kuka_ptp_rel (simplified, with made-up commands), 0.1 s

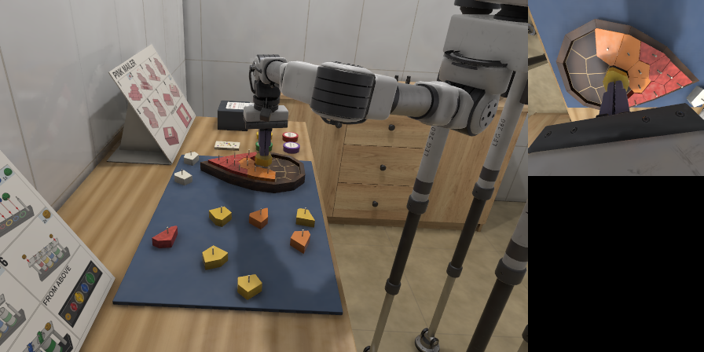R joints -13 101 94 113 81 82 2, 567 -313 85, -1 0 -100, 98 -19 -1, 2. Torso joints 644. Base. Camera 967 584 531, -36 -80 -47, -92 39 5

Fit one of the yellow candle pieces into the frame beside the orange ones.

PTP_REL {A1 0.12, A2 -0.33, A3 0.52, A4 -0.04, A5 0.50, A6 -0.34, A7 -0.05}
GRIP(0.2)
